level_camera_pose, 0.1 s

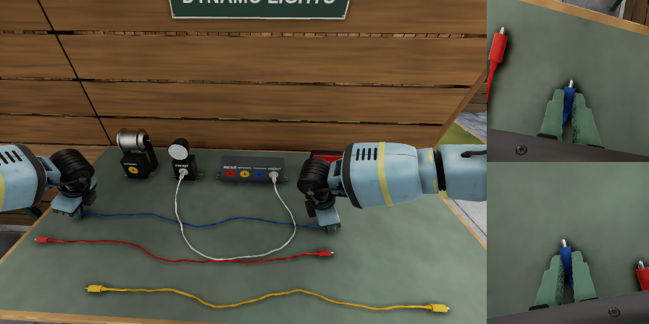R 251 524 331, 42 91 -2, -5 0 -100, 12. L -504 524 376, -42 91 3, 5 -2 100, 11. Base. Camera 539, 0 65 76, 100 0 0
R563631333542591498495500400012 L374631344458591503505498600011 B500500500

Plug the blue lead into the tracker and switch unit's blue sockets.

R562628333542591498496500400000 L375627345458591504505498600000
